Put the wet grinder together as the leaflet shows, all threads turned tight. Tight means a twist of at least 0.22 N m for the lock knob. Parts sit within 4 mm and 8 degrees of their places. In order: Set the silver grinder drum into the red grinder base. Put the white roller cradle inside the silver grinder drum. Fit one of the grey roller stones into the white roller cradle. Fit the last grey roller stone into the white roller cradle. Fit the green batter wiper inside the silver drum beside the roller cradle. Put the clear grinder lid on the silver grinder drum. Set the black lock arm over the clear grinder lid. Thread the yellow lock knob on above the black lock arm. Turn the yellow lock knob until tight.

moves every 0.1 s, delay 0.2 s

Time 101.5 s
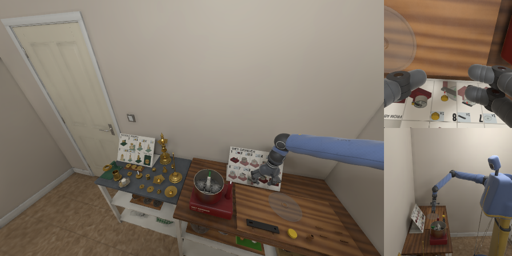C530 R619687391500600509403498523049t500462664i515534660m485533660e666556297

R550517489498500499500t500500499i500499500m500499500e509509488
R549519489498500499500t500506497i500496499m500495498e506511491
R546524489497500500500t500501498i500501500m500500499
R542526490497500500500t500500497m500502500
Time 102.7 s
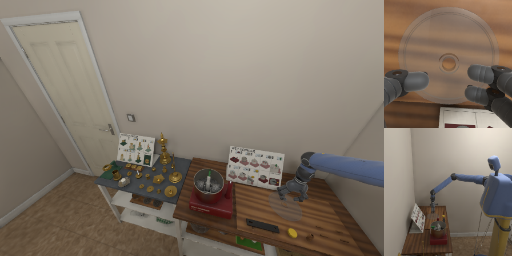C530 R664715382500600500403500523046t500465659i515533660m485533660e670569289

R498511501
R499525502
R499532502
R499529501
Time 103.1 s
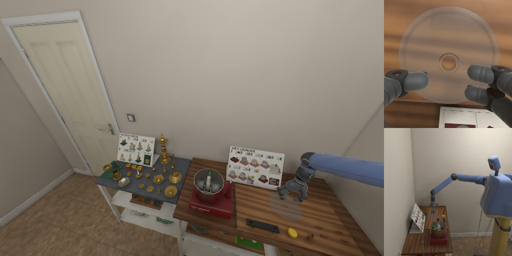C530 R664716382500600500403500523046t500465659i515533660m485533660e670570290

R498523500
R499517498
R499512499
R499510499
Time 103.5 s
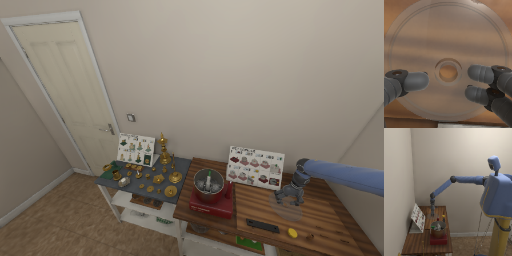C530 R664729383500600500403500523046t500465659i515533660m485533660e666579293

R499505500
hold
R498500499500499500500
hold
